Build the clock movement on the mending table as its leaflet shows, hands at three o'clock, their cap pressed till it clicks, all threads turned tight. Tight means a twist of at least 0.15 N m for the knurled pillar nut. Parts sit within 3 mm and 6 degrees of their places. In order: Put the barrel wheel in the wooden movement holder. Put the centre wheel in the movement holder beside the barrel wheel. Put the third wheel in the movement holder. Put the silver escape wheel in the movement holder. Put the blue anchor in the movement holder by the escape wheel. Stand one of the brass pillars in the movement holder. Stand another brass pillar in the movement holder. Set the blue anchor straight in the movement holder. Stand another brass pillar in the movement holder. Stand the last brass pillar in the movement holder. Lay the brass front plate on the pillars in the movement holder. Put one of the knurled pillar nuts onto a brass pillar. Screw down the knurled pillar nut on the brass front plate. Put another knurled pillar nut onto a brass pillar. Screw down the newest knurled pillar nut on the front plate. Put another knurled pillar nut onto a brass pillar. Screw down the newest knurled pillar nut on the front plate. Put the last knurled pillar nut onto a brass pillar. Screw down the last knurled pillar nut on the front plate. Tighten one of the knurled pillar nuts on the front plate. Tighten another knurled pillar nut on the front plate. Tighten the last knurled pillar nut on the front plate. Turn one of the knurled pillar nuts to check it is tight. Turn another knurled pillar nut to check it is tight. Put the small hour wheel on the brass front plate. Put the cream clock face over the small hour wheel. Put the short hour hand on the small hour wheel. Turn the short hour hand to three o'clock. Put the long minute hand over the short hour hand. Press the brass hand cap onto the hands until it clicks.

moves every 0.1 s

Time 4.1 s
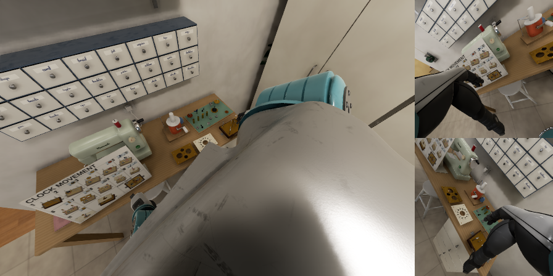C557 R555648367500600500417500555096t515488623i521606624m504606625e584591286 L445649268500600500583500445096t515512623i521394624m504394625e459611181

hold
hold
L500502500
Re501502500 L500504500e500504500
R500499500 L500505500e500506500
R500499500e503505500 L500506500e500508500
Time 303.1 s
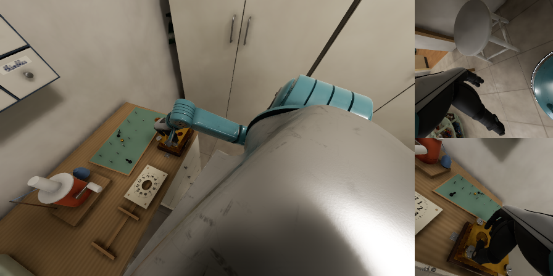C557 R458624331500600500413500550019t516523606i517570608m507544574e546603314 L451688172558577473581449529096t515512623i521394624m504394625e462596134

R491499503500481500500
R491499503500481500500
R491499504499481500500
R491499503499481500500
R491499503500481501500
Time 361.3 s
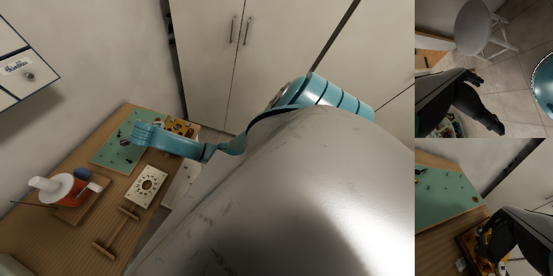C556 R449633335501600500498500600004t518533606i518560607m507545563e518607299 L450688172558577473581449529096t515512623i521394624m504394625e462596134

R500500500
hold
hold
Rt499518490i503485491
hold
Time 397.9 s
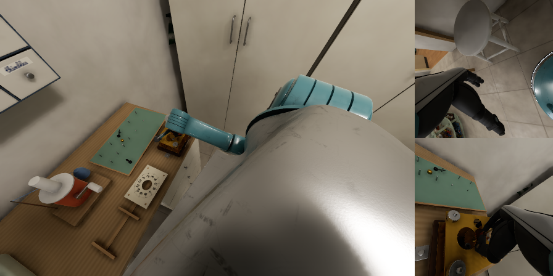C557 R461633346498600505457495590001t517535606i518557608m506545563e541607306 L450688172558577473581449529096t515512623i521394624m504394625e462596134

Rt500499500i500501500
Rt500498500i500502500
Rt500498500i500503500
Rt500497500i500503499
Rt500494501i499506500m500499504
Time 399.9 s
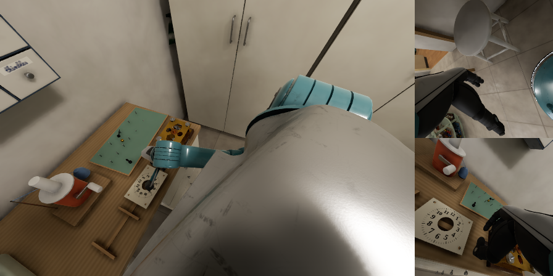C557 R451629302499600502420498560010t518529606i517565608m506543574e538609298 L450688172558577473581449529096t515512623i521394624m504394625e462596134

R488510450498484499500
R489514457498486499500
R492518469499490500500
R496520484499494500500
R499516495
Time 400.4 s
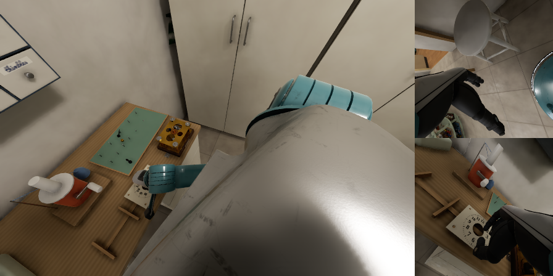C557 R446638283500600500409500541010t518529606i517565608m506543574e536611292 L451688172558577473581449529096t515512623i521394624m504394625e462596134

R500508500
hold
hold
hold
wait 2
R501505501t499495500i499505499
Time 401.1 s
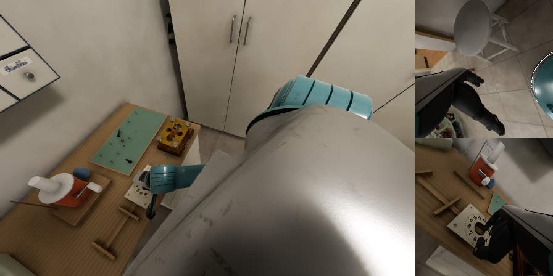C557 R446639283500600500409500541010t518529606i517565608m506543574e537611292 L451688172558577473581449529096t515512623i521394624m504394625e462596134

R501509501t499490501i499511500
R501511501t499490501
R500511501t498493501i499507500
R501512501t499497500
R501512501
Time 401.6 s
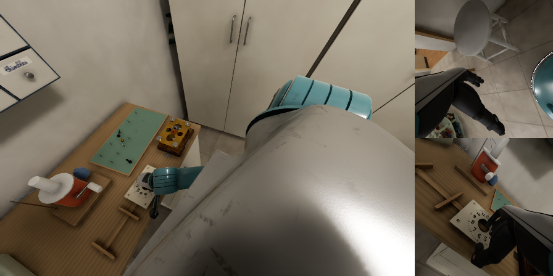C557 R447645283500600500409500541027t516518607i516576608m506544574e539610292 L451688172558577473581449529096t515512623i521394624m504394625e462596134

R500512501t500499499
R500511500
R500507500
R500502500501499500500
hold
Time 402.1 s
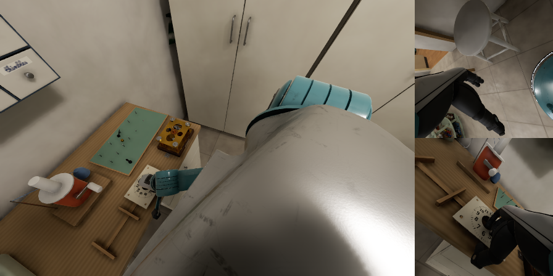C557 R447649284500600500408500540027t516517606i516576608m506544574e540610292 L451688172558577473581449529096t515512623i521394624m504394625e462596134

hold
Rt501503500i501497500
Rt501505500i501495500
hold
Ri500495500
Rt500502500i500495500
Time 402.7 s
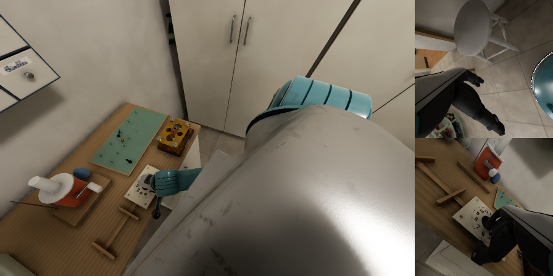C557 R447649284500600500408500540020t517522606i517571608m506544574e540610292 L451688172558577473581449529096t515512623i521394624m504394625e462596134

Ri500495500
Rt499497500i500499500
Rt500499500i500499499m500500499
Rt500500499i500498498m500500497
Rt501504499i501495498
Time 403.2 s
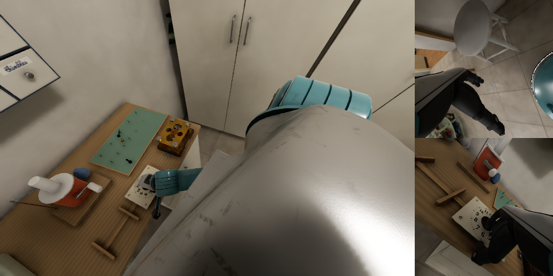C557 R447649284500600500408500540019t516522606i517568607m506544573e540610292 L451688172558577473581449529096t515512623i521394624m504394625e462596134

Ri500496499m500500497
Rm500500497
hold
Rt500502499i501496499m500500498
R500500500
hold
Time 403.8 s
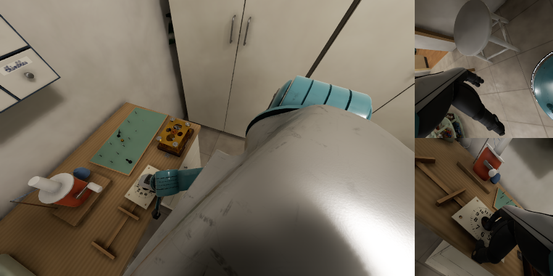C557 R447649284500600500408500540017t517523606i517568607m506544568e540610292 L451688172558577473581449529096t515512623i521394624m504394625e462596134

hold
hold
R500490500
R500479501
R501470505
R503466509
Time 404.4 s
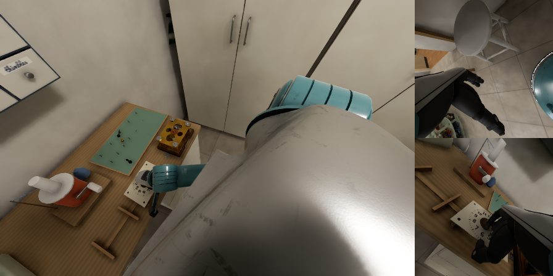C557 R447641284500600500408500540017t517524606i518568608m506544568e538610293 L451688172558577473581449529096t515512623i521394624m504394625e462596134

R506466515t499502499i501494497m500500498
R509469522500499500500
R511475527t499505499i501491497m500500497
R513481531
R514487534
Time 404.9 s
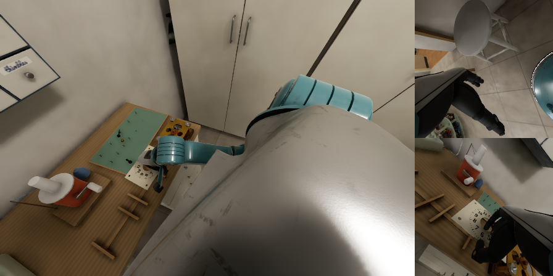C557 R453626298500600500408500539017t517524607i517567608m506544565e539608301 L451688172558577473581449529096t515512623i521394624m504394625e462596134

R514490535500499500500m500501498e515490526
R514491536e517488526
R514491536e517487524
R514491535
R514492535
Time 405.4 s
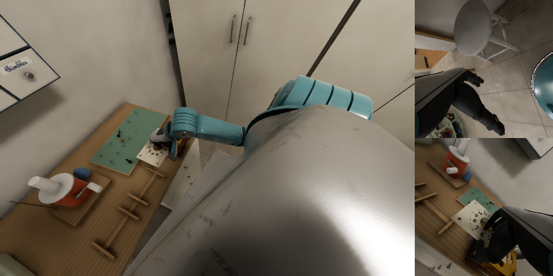C557 R460621317500600500408500538017t517524607i517567609m506545563e548602314 L451688172558577473581449529096t515512623i521394624m504394625e462596134

R514492536501499500500
R515491536
R515491536500499500500
R514492535
R513493533
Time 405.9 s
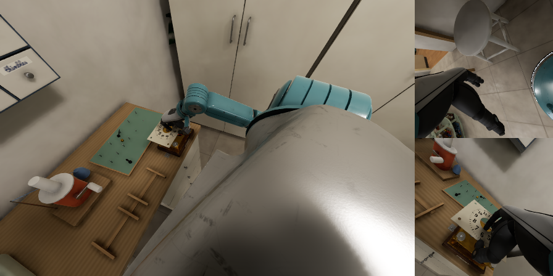C557 R467617336500600500407500536017t517524607i517567609m506545563e557594323 L451688172558577473581449529096t515512623i521394624m504394625e462596134

R512496530
R509504522
R506511515
R503514508
R501513503
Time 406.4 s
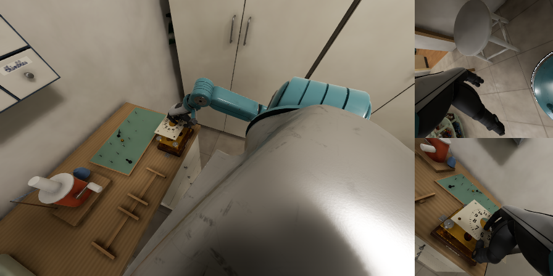C557 R471620345500600500407500537017t517524607i517567609m506545563e562590325 L451688172558577473581449529096t515512623i521394624m504394625e462596134

R500508500
hold
R500500500500499500500
hold
hold
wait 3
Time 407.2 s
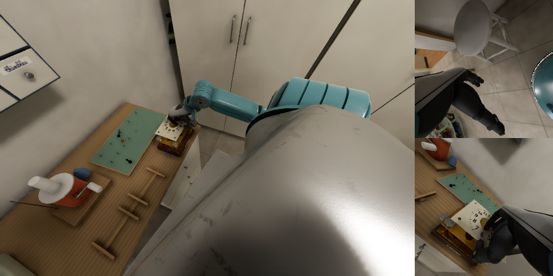C557 R471622345500600500407500536017t517524607i517567609m506545563e563590324 L451688172558577473581449529096t515512623i521394624m504394625e462596134

R500499501497499504500
R500498502494497508500
R500502502494497507500t499505498i502491495
R500508501
R500511500499500501500
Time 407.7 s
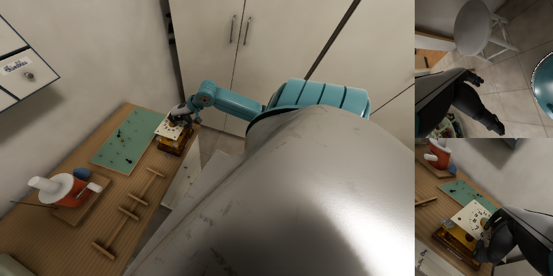C557 R470623345492599493406495533017t517524607i517567608m506545563e565590323 L451688172558577473581449529096t515512623i521394624m504394625e462596134

R500510500
R500506500
hold
R500500500
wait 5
R500503500
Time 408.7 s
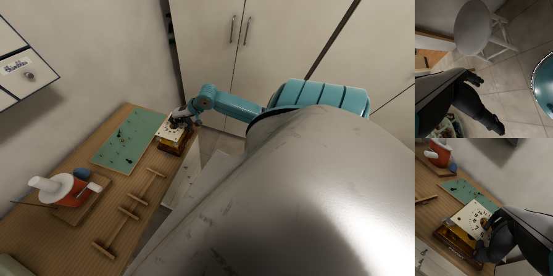C557 R470626345492599493406495533017t517524607i518567608m506545563e566591322 L451688172558577473581449529096t515512623i521394624m504394625e462596134

R499507501499501499500
R499509501
R500508500
R500505499
hold
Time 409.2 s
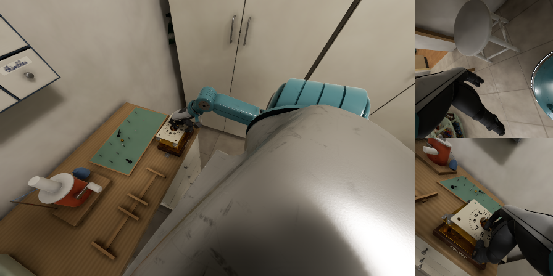C557 R470629346493599492406496534017t517524607i518567608m506545563e565592321 L451688172558577473581449529096t515512623i521394624m504394625e462596134

R500501500
hold
Rt499504498i501493497
Rt499501499i500498499
Rt500499500i500501500
Rt500498500
Rt500497500i500502500
Rt500497500i500503500
Rt499495500i499507500m500500502
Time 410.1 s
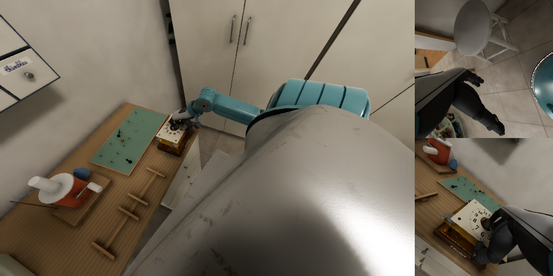C557 R470629346493599492406496534021t517521607i517570608m506545563e565592321 L451688172558577473581449529096t515512623i521394624m504394625e462596134

Rt499497500m500499505
Rm500500506
Rm500500506
Rm500500506
R500498500m500499505
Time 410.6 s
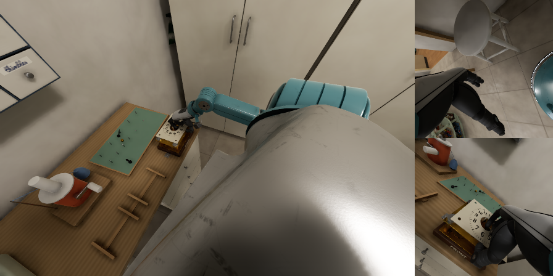C557 R470629346493599492406496534026t516518607i517575608m506544572e565592321 L451688172558577473581449529096t515512623i521394624m504394625e462596134

R500496500
R500493500
R500492500
R500494500
hold
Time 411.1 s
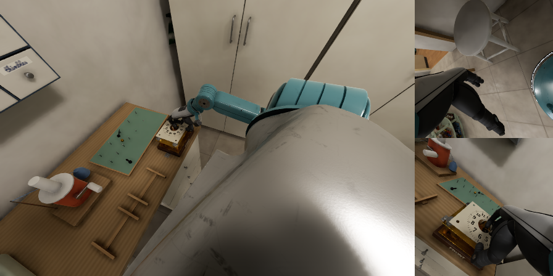C557 R470627345493599492406496534026t516518607i517575608m506543574e565591322 L451688172558577473581449529096t515512623i521394624m504394625e462596134

hold
hold
R500491500t499495503i498505503
R500483501t499490510i498511511e498497505
R502479505501500499500t500488515i499515517e498495507
R504482510t499488514
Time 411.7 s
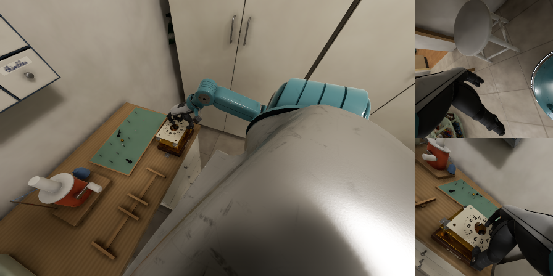C557 R470622346493599492406496534037t515511613i515584616m506543574e565590324 L451688172558577473581449529096t515512623i521394624m504394625e462596134

R509488522502500498500t503493508i501504506
R514496533504501496500t500496503i500501501
R517501538505502496500
R516504535504501496500
R511510524503501497500
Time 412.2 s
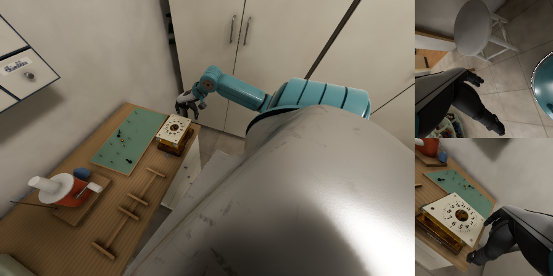C557 R477618361498600498406499535051t516502625i515592626m506543574e567584329 L451688172558577473581449529096t515512623i521394624m504394625e462596134

R505514513
R502511504
R501504501
hold
hold
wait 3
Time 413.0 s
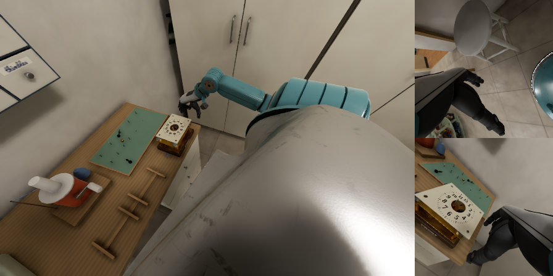C557 R479623366500600500407500536051t515501625i515592626m506543574e567584329 L451688172558577473581449529096t515512623i521394624m504394625e462596134

R501505499
R502510497
R501511496
R499507496
R498503496
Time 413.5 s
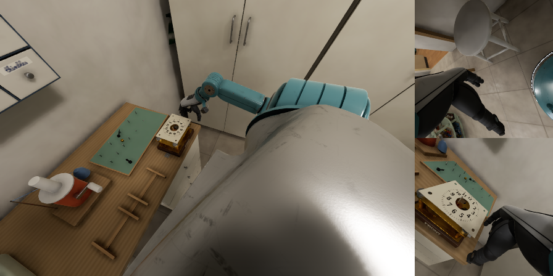C557 R479626364500600500407500536051t515501625i515592626m506543574e567585327 L451688172558577473581449529096t515512623i521394624m504394625e462596134

R499501496
R499500496
R499500496
R499500496
R499500497
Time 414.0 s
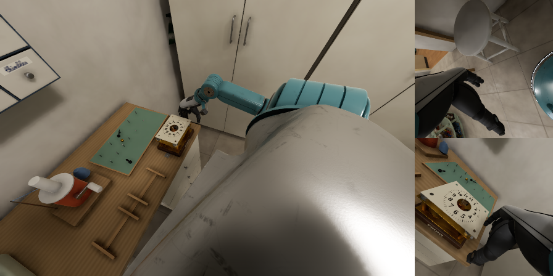C557 R479626362500600500407500536051t515501625i515592626m506543574e567586326 L451688172558577473581449529096t515512623i521394624m504394625e462596134

R499500497
R498500496
R499500496
R499500497
hold
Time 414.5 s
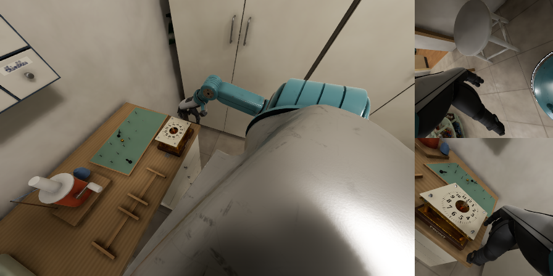C557 R478627360500600500407500536051t515501625i515592626m506543574e567586326 L451688172558577473581449529096t515512623i521394624m504394625e462596134

hold
R500500500
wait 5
R500487500t500503499i501495496
R498475498500499500500t500507494i500490488
R490474493500497500500t500511486i501488483
R481482487500496499500t500511484i501490486
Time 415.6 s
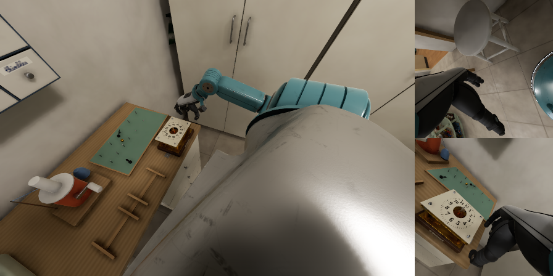C557 R476619359500600500406500534038t516509619i515581615m506543574e566584329 L450688172558577473581449529096t515512623i521394624m504394625e462596134

R470495479500493499500t501509487i502490493
R461505473500491500500t501511493i501490498e467515503
R457510471500490501500t501510498i500495500e462519498
R456511470499490500500t500505499i500495500
R456511469500489500500t501506500i501496500
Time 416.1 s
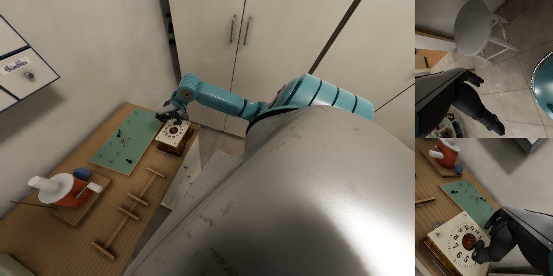C557 R457620345501600500402501519017t517524607i517570608m506543574e549591330 L451688172558577473581449529096t515512623i521394624m504394625e462596134

R456511469500489501500t500496500i501498499
R456510469500490501500t500496500i500498500
R456510469500490500500t500501500
R456511469500489500500
R456511469500489501500
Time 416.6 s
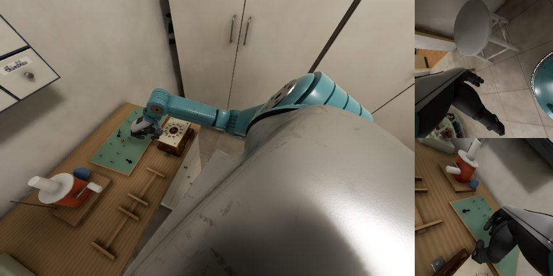C557 R434626329501600500400501500015t517525607i517566608m506543574e526595326 L451688172558577473581449529096t515512623i521394624m504394625e462596134

R457510469500490501500t500500499i500498499
R458511470500490501500t500502499i501496499m500500499
R463515474500491500500t500501500i500499500m500501500
R470519479500493500500t500503499i500498499m500500499
R482520488500496501500t500501500i499502500m500500501
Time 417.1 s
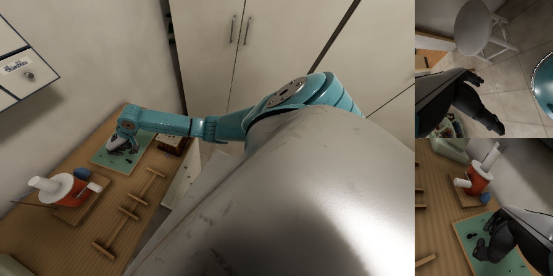C557 R413634314501600500402501483011t517527606i518564607m506544573e507595319 L451688172558577473581449529096t515512623i521394624m504394625e462596134

R493519495i500502500
R499512499
hold
hold
hold
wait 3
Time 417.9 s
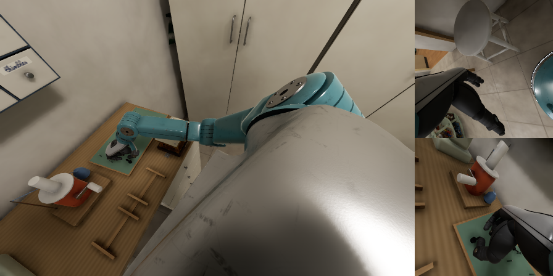C557 R411639313500600500402500482011t517528606i518566607m506543574e506595317 L451688172558577473581449529096t515512623i521394624m504394625e462596134

R501507501
R501515501
R501519501
R501518501
R501516501
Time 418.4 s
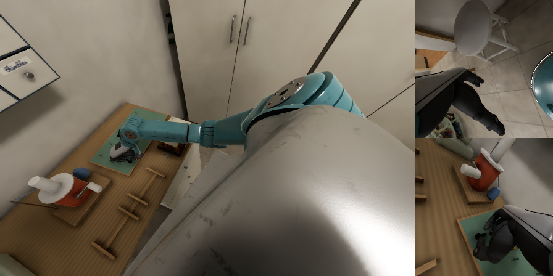C557 R412646313500600500402500482011t517528606i518566607m506543574e506596315 L451688172558577473581449529096t515512623i521394624m504394625e462596134

R501513500
R500508500
hold
hold
hold
Rt500504500i500496500
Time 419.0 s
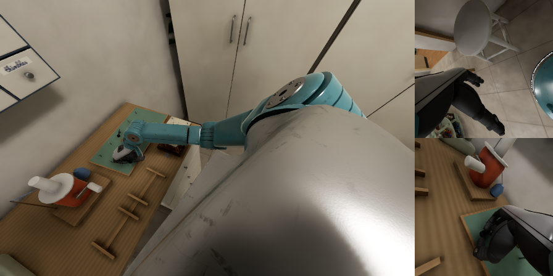C557 R412649314500600500402500482011t517528606i518566607m506543574e506597314 L451688172558577473581449529096t515512623i521394624m504394625e462596134

hold
Ri500495500
Rt501503500i501495500
Ri501495500
Ri501495500
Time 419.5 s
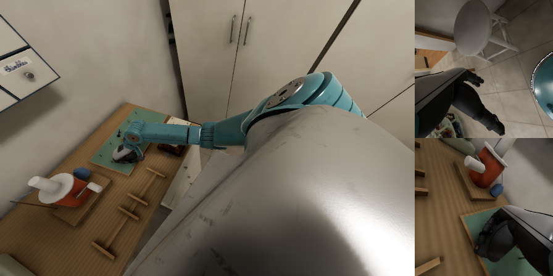C557 R412649314500600500402500482003t518533606i519559608m506543574e506597315 L451688172558577473581449529096t515512623i521394624m504394625e462596134

Rt500498500i500499500
Rt500500499i500499499m500500499
Rt500503498i500497498m500500497
Rt500505498i500496498
Rt501505498i501495498m500500497
